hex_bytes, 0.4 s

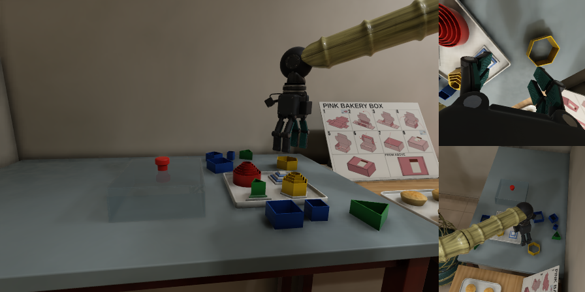R 212 141 667, 1 100 -1, 74 0 67, 82. Camera 233, 0 21 98, 100 -1 0

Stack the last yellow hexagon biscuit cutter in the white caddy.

9CDA7F9027F77F979B446
